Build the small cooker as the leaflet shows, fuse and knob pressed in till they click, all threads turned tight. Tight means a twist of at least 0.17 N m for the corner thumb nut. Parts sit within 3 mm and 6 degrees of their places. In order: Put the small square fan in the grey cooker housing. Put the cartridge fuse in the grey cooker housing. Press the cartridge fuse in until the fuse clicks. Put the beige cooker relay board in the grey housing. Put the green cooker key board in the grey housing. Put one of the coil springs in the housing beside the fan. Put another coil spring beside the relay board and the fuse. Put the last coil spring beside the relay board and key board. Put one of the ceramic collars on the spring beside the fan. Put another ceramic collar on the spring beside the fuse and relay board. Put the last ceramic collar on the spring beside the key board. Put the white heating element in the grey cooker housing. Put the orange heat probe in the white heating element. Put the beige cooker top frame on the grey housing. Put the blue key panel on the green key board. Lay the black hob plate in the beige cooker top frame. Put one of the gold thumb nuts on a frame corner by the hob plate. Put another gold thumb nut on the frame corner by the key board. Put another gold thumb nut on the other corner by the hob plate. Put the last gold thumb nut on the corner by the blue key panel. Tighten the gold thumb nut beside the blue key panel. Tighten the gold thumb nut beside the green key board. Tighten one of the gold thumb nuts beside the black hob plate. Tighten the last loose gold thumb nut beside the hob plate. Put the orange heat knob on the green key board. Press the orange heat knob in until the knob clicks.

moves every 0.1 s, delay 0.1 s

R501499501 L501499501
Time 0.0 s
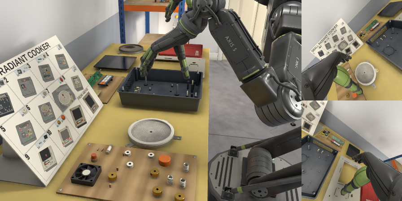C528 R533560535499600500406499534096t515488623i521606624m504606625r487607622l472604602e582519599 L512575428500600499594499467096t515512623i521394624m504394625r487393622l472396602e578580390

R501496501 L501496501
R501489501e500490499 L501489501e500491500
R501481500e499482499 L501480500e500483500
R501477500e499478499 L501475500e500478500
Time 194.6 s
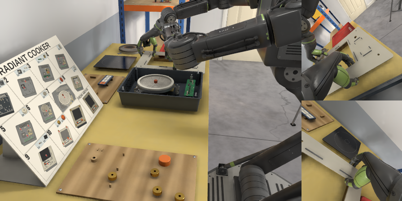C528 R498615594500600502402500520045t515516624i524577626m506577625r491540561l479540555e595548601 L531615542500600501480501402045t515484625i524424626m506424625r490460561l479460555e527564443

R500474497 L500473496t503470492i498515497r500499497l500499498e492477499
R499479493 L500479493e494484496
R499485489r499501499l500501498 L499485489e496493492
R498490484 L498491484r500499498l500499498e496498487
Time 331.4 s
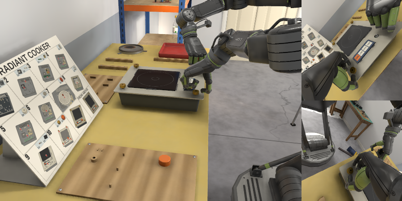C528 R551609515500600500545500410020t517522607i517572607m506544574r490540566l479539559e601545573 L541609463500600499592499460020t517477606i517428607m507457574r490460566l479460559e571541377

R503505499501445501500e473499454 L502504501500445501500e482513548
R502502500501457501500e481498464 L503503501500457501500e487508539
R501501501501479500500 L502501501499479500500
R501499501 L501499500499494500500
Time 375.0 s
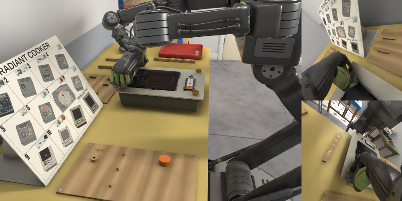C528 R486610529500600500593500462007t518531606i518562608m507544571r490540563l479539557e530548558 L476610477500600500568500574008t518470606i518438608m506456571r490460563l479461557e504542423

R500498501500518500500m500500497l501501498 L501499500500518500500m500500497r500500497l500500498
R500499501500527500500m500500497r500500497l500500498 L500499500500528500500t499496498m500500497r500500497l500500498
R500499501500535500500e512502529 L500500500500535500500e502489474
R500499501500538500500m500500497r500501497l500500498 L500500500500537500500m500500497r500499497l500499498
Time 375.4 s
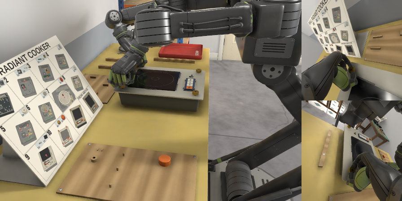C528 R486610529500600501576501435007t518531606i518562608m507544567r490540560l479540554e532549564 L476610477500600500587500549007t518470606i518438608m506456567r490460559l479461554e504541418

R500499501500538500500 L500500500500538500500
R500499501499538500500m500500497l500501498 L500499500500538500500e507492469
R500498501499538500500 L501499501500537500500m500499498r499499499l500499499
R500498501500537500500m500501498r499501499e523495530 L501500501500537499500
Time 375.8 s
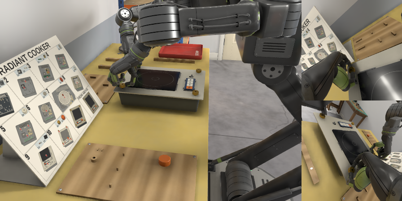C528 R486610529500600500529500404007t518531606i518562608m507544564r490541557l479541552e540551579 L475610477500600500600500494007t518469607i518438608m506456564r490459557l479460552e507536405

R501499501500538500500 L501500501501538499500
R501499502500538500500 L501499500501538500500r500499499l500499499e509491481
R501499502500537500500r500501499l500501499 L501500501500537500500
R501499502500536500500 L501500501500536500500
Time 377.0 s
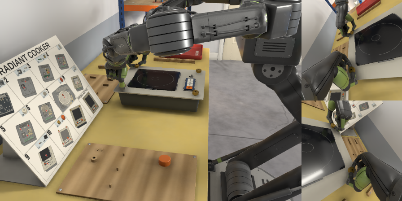C528 R486610530500600500409500459007t518531606i518562608m507545563r490542556l478542551e557544597 L475610478500600500508500400008t519470607i518438608m506455563r490458556l478458551e511537392

R502500501500538500500 L501499501500538500500
R502500500500538500500e483508484 L501499501500539500500
R502500500501538500500 L501499501499539500500e490506535
R502500500501538499500 L501498501499538500500
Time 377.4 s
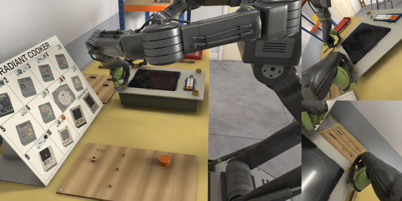C528 R486610530500600500401500513007t518531606i518562608m507545563r490542556l478542551e552548593 L475610478500600501454501411008t519469607i518438608m506455563r490458556l478458551e508546401

R502500500500538499500 L501498501499539501500
R502500500500538500500 L501498501499539501500
R502500500500538500500e481509472 L501498501499538500500e495497546
R501500500500538499500 L501498500499538500500t497497498r500499500
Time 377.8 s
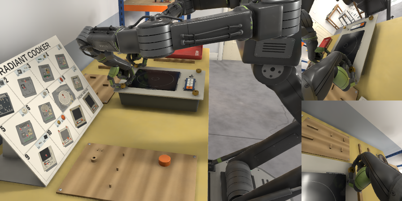C528 R487610530500600500423500564007t518531606i518562608m507545563r490542556l478542551e544552583 L476610479500600501414501450008t519469607i518438608m506455563r490458556l478458551e505547417

R501499500500531499500e485502476 L501498500498532501500
R501499500501516500500 L501498500498517501500
hold
R501499501500500500500
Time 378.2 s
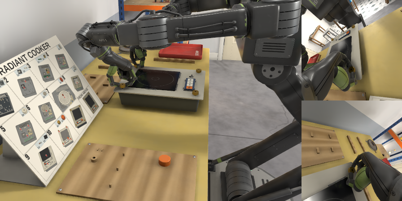C528 R487610530500600501450499587007t517531606i518562608m507545563r490542556l478542551e538554573 L476610479501600501401501483008t518469607i518438609m506455563r490457556l478458551e504546431

hold
Rt500503499i501496498 Lt499498499i501504498
Rt500501500i500499500 Lt500499500i500501500
R501499501500496500500t500498500i500502500 L500497500499496501500t500502500i500498500
R501498501500489500500t499495501i499504500 L501496500499489500500t500505501i500496500e500496491
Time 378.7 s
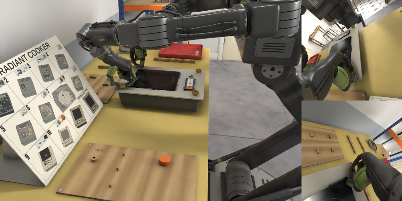C528 R487610530500600501450499587008t518531606i518562608m507545563r490542556l478542551e538554573 L476610479501600501401501483008t518469607i518438609m506455563r490457556l478458551e504546431

R500496501499477500500t499491500i499509500m500499502r500499502l500499501 L501496500500477500500t499509500i499490499m500501502r500501502l500501501e499496478
R500495501499461500500t499491500i499508500m500499506r500499504l500498504 L500496499500461500500i499491499m500501506r500503503l501502503e502497458
R500495500499450500500t499495499m500500507l501498506 L500495498500450500500t499504499i499495499m500502507r500501503l501502506e506497445
R500495499500446500500t500499500m500500506r500499506l500500504 L501495498500446500500m500501507r500501506l500501504e510495443
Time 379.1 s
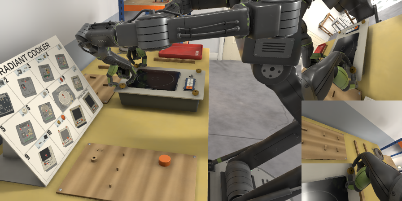C528 R486609531500600500424500565019t517522607i517570608m507544565r490541558l478541552e542550581 L475609479500600500413500451020t517477607i517429608m506456565r490458558l478459552e504544420

R500496499499446501500t500501500m499500506r500499505l501500502 L500496498501445500500m500500505e512492448
R500498500499447501500r500499505l500500502 L500498498501446500500m500499504l500500502e514488454
R499499500499451500500t500501500r500500502e518483518 L501499499501451500500r500500502
R499498500499460500500m500500501r500500502l500500502 L501498499501461500500r500500502
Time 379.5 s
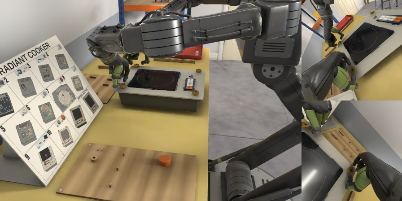C528 R486608531501600501400501491021t517521607i517572608m506544573r490540564l478540556e554545595 L475608478501600499475499403021t517478606i517428608m506457573r490459563l478460556e509540398

R499497499498468501500 L500498499501468501500r500500502l501500502e505474491
R499499499499471501500e499491500 L501500499500471500500
R499498500500473501500l501500501 L501498500500472500500
R499497500500475500500 L502498500500475500500l500501501e500474507
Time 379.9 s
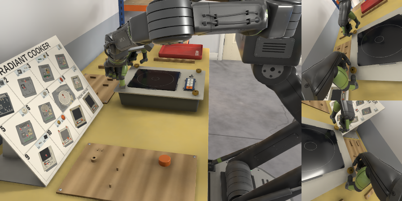C528 R486608530500600501419501442021t517522607i517572608m506544574r490540566l478540558e556539597 L475608478500600499526499404021t517478606i517428608m506456574r490459566l479460559e511530393

R501499499499476500500 L502499499500477500500e500492502
R501499498499476500500l500499501e493507494 L502500500500477499500
R501500499500476500500 L501500499500475500500
R500498498500470501500 L501499499500469500500
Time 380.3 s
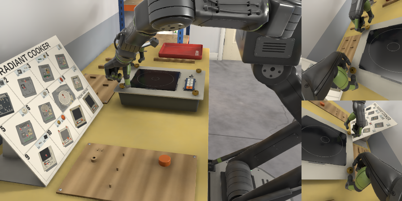C528 R486608530501600500445500417020t517522607i517572608m506544574r490540566l479540559e554540596 L475608478501600499558499419021t517478606i517428608m506456574r490459566l478461560e512524394

R501498498500462501500 L501498500500462501500
R501499498500455500500e476512474 L501499500500455501500e490511519
R501499498500450500500 L501499500500450501500
R501500498500446501500 L501500500500446500500e486509540
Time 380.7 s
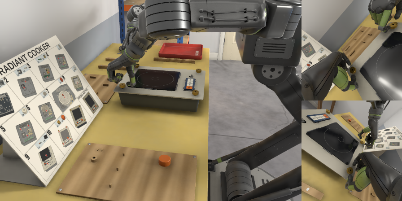C528 R486608530500600500495500400020t517522607i517572608m506544574r490540566l479539560e547546589 L475608477501600500592499461021t517478606i517428608m506456574r490459566l478461560e510530397

R502503498500445501500 L502502500500445500500
R502503499501445500500e470498446 L502503500500445501500e489513548
R503504499501445500500 L502504500499445500500
R502503499501453501500 L502503501499453500500
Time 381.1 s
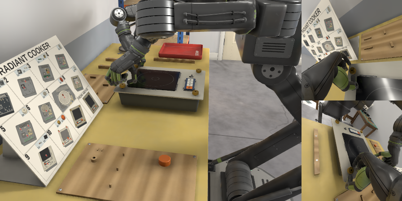C528 R486609529500600499568499427020t517522607i517572608m506544574r490540566l479539560e534547569 L475609477500600501592500539021t517478606i517428608m506456574r490459566l478461560e505534414

R502501500501474500500 L503502501499474499500
R501499501502492500500 L502500500500492500500
hold
hold
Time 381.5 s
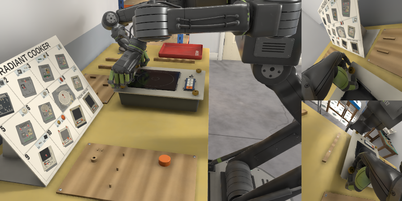C528 R486610529501600500593499462020t517522607i517572608m506544574r490540566l479539560e529547558 L476610478500600500567500574021t517478606i517428608m506456574r490459566l478461560e504539424

Rt501505500i501495500 Lt501495500i501505500
hold
Ri501495500 Li501505500
Ri500495500 Lt500498500i500505500
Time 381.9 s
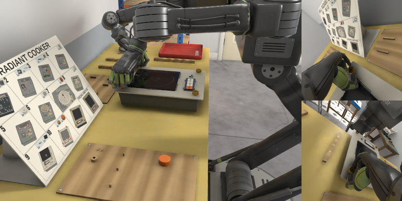C528 R486610529501600500593500462015t517526607i517568608m506544574r490540566l479539560e529547557 L476610478500600500567500574016t517475606i517432608m506456574r490459566l478461560e504539424

Rt500501500i500495500 Li500505500
Rt500501500i500495500 Lt500498500i500505500
Rt500503500i500500499 Lt500497500i500505500
Rt500504500 Lt500496500i500501500
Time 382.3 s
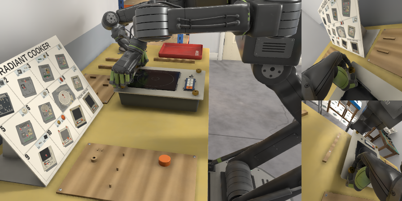C528 R486610529501600500593500462011t517528607i518564608m506544574r490540566l479539560e529547557 L476610478500600500567500574011t517472606i518437608m506456574r490459566l478461560e504539424

Rt500504500 Lt500496500
Rt500504500 Lt500500499i500503498
Rt500499499i500499500 Lt501498498i501506497m500500498r500500498l501499498
Rt500501498i500497499m500500499r500500499l500500499 Lt501496497i502508496m500500497r500500497
Rt501503497i501494498m500500497r500500497l501500497 Lt501495498i501507497m500500497l501500497
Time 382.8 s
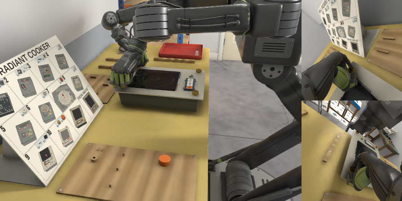C528 R486610529501600501592500462008t517531607i517565608m506544574r490540566l479539560e529547557 L476610477500600500567500574008t517470606i518438608m506456573r490459565l479461559e504539424

Ri501495498 Lm500500497r500500497l501500497
R502499500500503500500t500502499i500497499m500500497r500500497l501501497 L501499500500503500500m500500497r500500497
R501499501500510501500t500502500m500500497r500500497l501500497 L501500500500510500500m500500497l500500498
R501499501500519501500m500500497r500500497 L501500500499520499500m500500497r500500497l500500498
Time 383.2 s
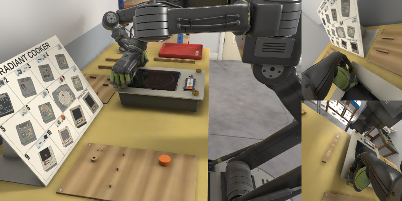C528 R486610529500600501591500459007t517531605i518563607m506544570r490540563l479539556e529547558 L476610478500600500570500572007t518470606i518438608m506456569r490459561l479460555e504539424

R501499501500528501500m500500497r500500497l500500498e509500525 L501500500499529499500e501489481
R501499501500535500500t501504499i501496499m500500497l500501498 L501501500500535500500m500500497r500499497l500499498
R501499501500538500500m500500497r500501498 L501501500500538500500
R500499501500538500500t501505498i501495498m500500497r500501498l500501498e521502535 L500500500500539499500t500496498m500500497r500499498l500499498e505491469
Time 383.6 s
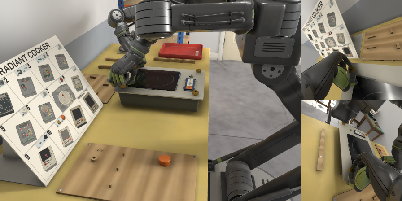C528 R486610529500600501565501424007t517531606i518563607m506544566r490540559l479540554e534547568 L476610478500600500594500535007t518469606i518438608m507456566r490459558l479460553e504535416

R500499501500538501500t502506498i501494498m500501498 L500500500500538499500
R501499502499538501500m500501498r499501498e522496533 L501500500501538500500
R501499502499538501500l500501499 L501500500501538500500m500499499r499499499l500499499
R501500502499538500500 L501500500500538500500e509493477
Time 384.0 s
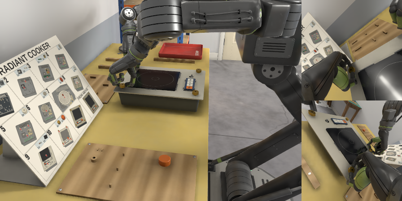C528 R486610530499600502514502401007t518532606i518563608m506545563r490541557l479541552e543547583 L475610478501600500598499478007t518469606i518438608m507456563r490458557l479459552e507532403

R501500502499538500500i501494497r500501499l500501499 L501500500500538500500
R501500502500537500500 L501500500501536499500e506487489
R501500502500533501500 L501500500501532499500
R501500501500529501500 L501500500500529500500e500477508
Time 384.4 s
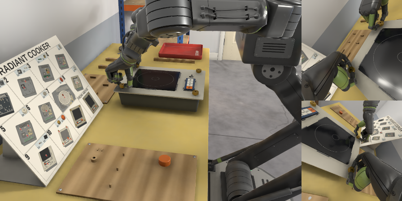C528 R485610530500600501461501408007t518532606i518563608m506545563r490542556l478542551e552544593 L475610478501600499572499431008t518469606i518438608m506455563r490458556l478458551e511528395

R502500501500526500500 L501499500500526501500
R502499501499523500500 L500499500500522501500e499496504
R502499501500521500500 L500499500500520500500e500519492
R502500501500520500500e501498501 L500499500500520500500e501532487
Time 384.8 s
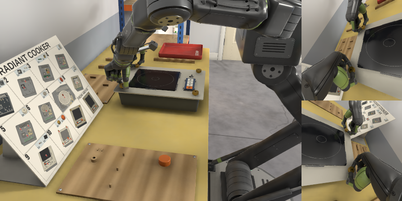C528 R486610530499600501430500429007t518532606i518563608m506545563r490542556l478542551e555538596 L475610478501600499543499410008t518469606i518438608m506455563r490458556l478458551e511521397

R502500500500524499500 L501499501500525500500e501543489
R502501501500530499500 L501500501500530500500
R502501501500534500500 L501500500501534500500
R502500501500536500500 L501499501500536501500
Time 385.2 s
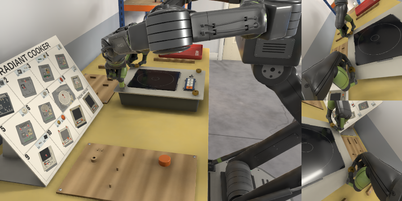C528 R486610531500600501408500460007t518532606i518563607m506545563r490542556l478542551e555538596 L475610478501600499505499400008t518469606i518438608m506455563r490458556l478458551e511537393

R502501501500538500500 L501499501500538500500
R502501500500539500500 L501499501500539500500
R502500500500539500500 L501499501500539500500
R502500500501538499500e478508476 L502499500500538501500e490504538
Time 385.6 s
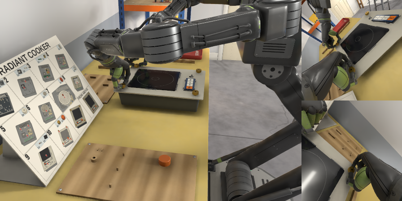C528 R486610531499600500401499515007t519532606i518563607m506545563r490542556l478542551e551544593 L475610478501600499452500413008t518469607i518438608m506455563r490458556l478458551e508545402

R501501500501538499500 L502499500500538501500
R501501500500538500500 L501499500500538500500
R502501500500538500500e481510472 L501499500499538500500e495498546
R501501500500539499500 L501499500499538500500
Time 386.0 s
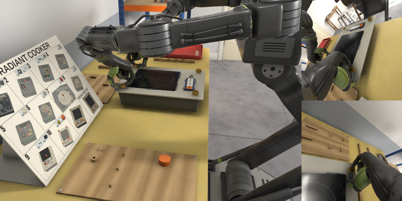C528 R487610530499600500424499565007t518531606i518562607m506545563r490542556l478542551e543548583 L476610478501600500412501452008t518469606i518438608m506455563r490458556l478458551e505547419

R501500500500530499500 L501498500500530500500
R501500500500515499500
L501498500500503501500
hold
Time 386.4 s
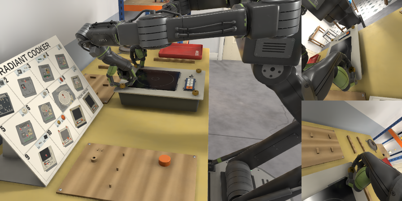C528 R487610530499600500451500587008t518531606i518562607m506545563r490542556l478542551e537551574 L476610478501600500401501484008t518469607i518438608m506455563r490458556l478458551e505546432

hold
Rt500503499i500498499 Lt500498499i501504499
R500500501500498500500t499500500i500499500 L501498499500499500500t500501500i500501500
R500499501500492500500t500498500i500502500 L501497500500492500500t500502500i500498500e498497496
R500498501500482499500t500495500i500504500 L500496500500482500500t500505501i500496499
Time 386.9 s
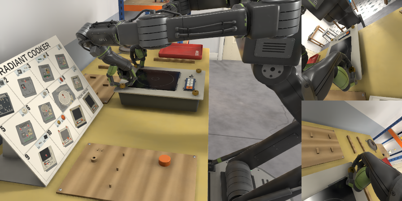C528 R487610530499600500450499587008t518531606i518563607m506545563r490542556l478542551e537551574 L476610478501600500401501483008t518470607i518438609m506455563r490458556l478458551e504546431

R500496502500467499500t499491501i499509500m500499503r500499502l500499501e513486524 L500496499500467500500t499509500i499490499m500501503r500501502l500501501
R500495502500453500500t499491501m500500506l501497503e522483535 L501496499500453500500t499507500i499491499m500501507r501503503l500501503
R501494500500446500500t499496500m500500506r500499506l500499504e528484538 L501495499500446500500t499503499i499495500m500502507r500501506l500501503
R501495499500444500500m500500506l500499503e530486535 L501495499501445500500m500501507r500501504l501502505
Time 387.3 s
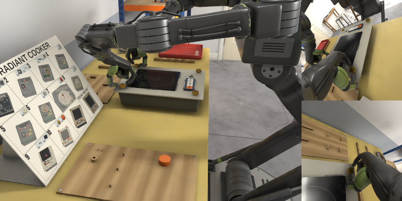C528 R486609531500600501417499556020t517522607i517570607m506544566r490541558l478541552e543546583 L475609478501600499419500441020t517478607i517429608m507456566r490459558l478459552e505545417

R500497499499446500500m500499505l500501504e528489529 L501497499501447500500m500500505r500500503l500500503
R499498499499449500500m500499504r500500502l501499504e521485520 L501499499501450500500r500500502l500500503e512482462
R499498500499456500500t500501500m500500503r500500502l501499504 L501499499500457501500r500500502l500500502
R499497500499465501500r500500502e505484505 L500498499500465501500m500500501r500500502e506474487
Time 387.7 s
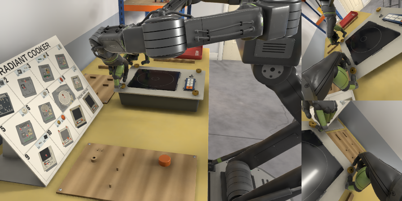C528 R486609531500600501402501481021t517522607i517572607m506543573r490541563l478540557e554540595 L475608478501600499484499401020t517478606i517428608m506457573r490460562l478460557e510539396

R499498500499470500500r500500502 L501499500501470500500r500500502l501500501
R499498500500472500500r500500502 L501499500501471500500r500500502l501500501
R499498499500474501500 L501499499500474500500
R500498499500476501500 L502498500500476500500e499481508
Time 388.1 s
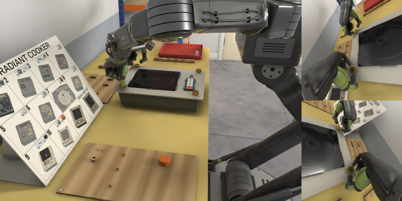C528 R486608531500600501422501438020t517522607i517572607m506544574r490540565l479539559e555535596 L475608478500600499531499405020t517477606i517428608m506457574r490460565l479460558e511528393

R501498499500477500500e496507496 L502499500500477500500l500501501e499493504
R501499499500476500500 L502499500500476500500
R500499498500473500500 L501500499500473500500
R501499498500466500500e485515486 L501500499500466500500
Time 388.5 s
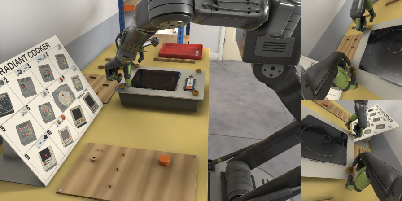C528 R485608531500600501448501414020t517522607i517572607m506544574r490540566l479539559e553538595 L476608478501600499562499421020t517477606i517428608m506457574r490460566l479461560e511523395

R501499498500459500500 L500499499500459500500
R501499498500452500500 L501499500500452501500e489510525
R501499498500448500500 L501499500500448501500
R502500498500445500500e466505453 L501500501499446501500
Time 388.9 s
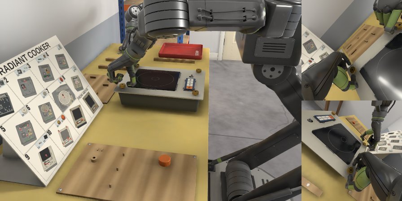C528 R486608530500600501504501400020t517522607i517572607m506544574r490540566l479539559e546544587 L476608477501600500595499469020t517477606i517428608m506457574r490460566l479461560e509529399

R503503498501444500500 L502503500499445500500
R502504499502445500500 L503504500499445500500e491515548
R502505499502447500500 L503505500499446500500
R502502500501463500500 L503502501499463500500
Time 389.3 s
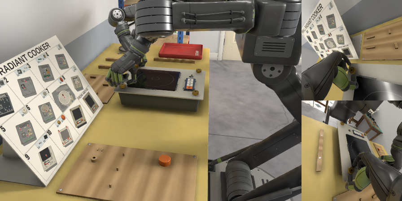C528 R486609529500600501575501434020t517522607i517572607m506544574r490540566l479539559e533546567 L476609477501600500588499547020t517477606i517428608m506457574r490460566l479461560e504535417

R502500501501484500500 L503501501500485500500
L501499500500497500500
hold
Rt500503500i500497501 L501499500t500497500i500504500
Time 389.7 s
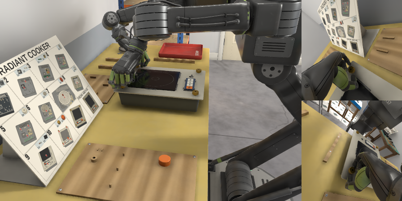C528 R486610529500600501593500463020t517522607i517572607m506544574r490540566l479539559e529546558 L476610478501600500568500574020t517477606i517428608m506457574r490460566l479461560e504538425

Rt500505500i500495501 Lt501495500i501505500
Ri500495500 Li501505500
Ri500494500 Lt500497500i500505500
Ri501494500 Li501505500
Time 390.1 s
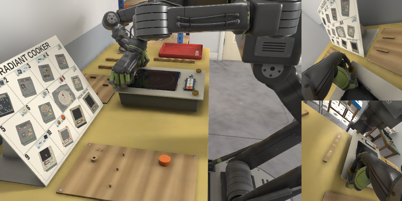C528 R486610529500600501593501463014t517526607i517568608m506544574r490540566l479539559e529546558 L476610478501600499568500574014t518474606i517433608m506457574r490460566l479461560e504538425

Rt501501500i501495500 Lt500499500i501505500
Rt500502500 Lt500498500i500500499
Rt500503500i500500499 Lt500497500
Rt500504499 Lt500496500
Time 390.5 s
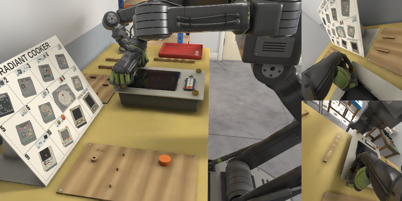C528 R486610529500600501593501463010t517529607i518563609m506544574r490540566l479539559e529546558 L476610478501600499568500574010t517471606i518436608m507457574r490460566l479461560e504538425

Rt500500499i500498499 Lt500499500
Rt500501498i500495498m500500499r500500499l500500499 Lt500499499i500503499m500500499l500499499
Rt501503498i501492497m500500497r500500497l500500498 Lt501497498i501506498m500500497r500500497l501500498
Rt501505498l501500497 Lt501495498i501507498l501500497
R500498500500507500500m500500497r500500497 L501499500500506500500m500500497r500500497l501500497
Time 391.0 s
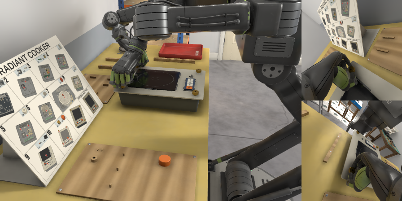C528 R486610529500600501593501463008t517530606i518563608m506544572r490540564l479539558e529546558 L476610478501600499568500574008t518469606i518436607m507457572r490460564l479461558e504538425

R500498500500515500500i501493497m500500497r500500497l501501497e503498509 L501499500500514500500t500495498i501506498m500500497r500500497
R500498500500524501500m500500497 L500499500500525500500m500500497r500500497l501500498e500490483
R500499501500532501500m500500497r500500497l500500498 L500499500500533500500t500495498m500500497r500500497l500500498
R499499501499537501500m500500497r500500497l500500498 L500499500501537500500m500500497r500500497l500500498
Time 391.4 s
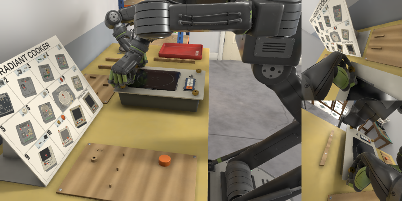C528 R486610529499600502580502440008t518531606i518563608m506544569r490540561l479540555e531546563 L476610478501600499585500553007t517469606i518437607m507457569r490460561l479461555e504536421

R499499501499539500500 L500499500501537500500m500500497l500500498
R500499501499539500500m500500497r500501497l500501498e520499534 L500499500500537500500e508490471
R500499501500539500500 L500499500500538500500m500500497r500499498l500499498
R500498502500539501500t499504498m500500497 L500499500500538499500
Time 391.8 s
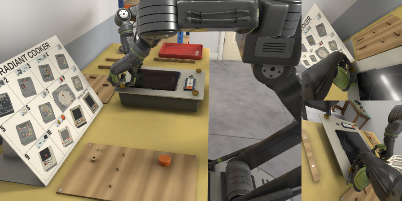C528 R486610529500600501535501406007t518531606i518563608m506544565r490541558l479540553e539547578 L476610477501600499600499499007t517469606i518437607m507457565r490460558l479461553e506533408

R500498502499538501500m500501498r499501499l500501499 L500499500501537499500e509493475
R500499502499538501500 L501499500501537500500m500498499r499499499l500499499
R500499502500538500500e518487520 L501499501501537500500
R500499502499535500500r500502499l500501499 L501499501500535500500
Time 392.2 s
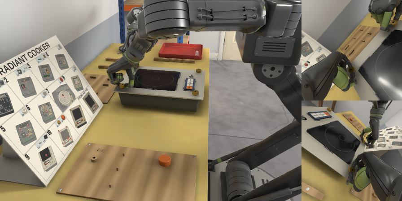C528 R486610530500600501480501402008t518531606i518563608m506545563r490542556l478541551e548545590 L475610478501600499584499446008t517469606i518437607m507456563r490459557l478459551e510529397

R500499502499531501500 L501499501500531500500r500498499l500499499e501479505
R500499502500529501500e504477506 L501499500501528500500
R500499502500525500500 L500498500501524500500
R500499502500521500500e498475497 L500498501500520501500e500507497
